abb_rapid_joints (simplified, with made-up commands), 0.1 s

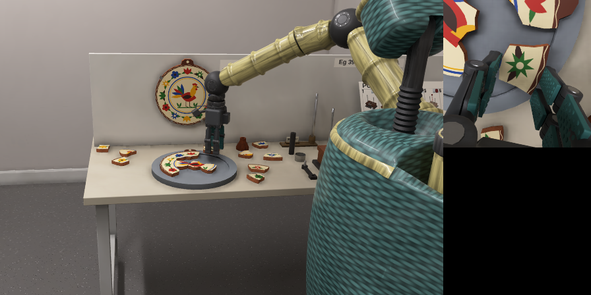R joints 125 13 32 80 -39 -59 -8, 870 -105 66, -1 1 -100, 65 -76 -1, 47. Torso joints 487. Base. Camera -505 822 711, 76 -53 -36, -56 -83 4
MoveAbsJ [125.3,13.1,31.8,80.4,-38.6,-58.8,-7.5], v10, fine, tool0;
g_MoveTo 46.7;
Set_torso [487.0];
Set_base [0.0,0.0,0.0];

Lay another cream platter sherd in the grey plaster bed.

MoveAbsJ [123.5,11.3,31.3,77.3,-37.5,-58.5,-3.0], v200, fine, tool0;
g_MoveTo 38.9;
Set_base [0.1,0.0,0.0];
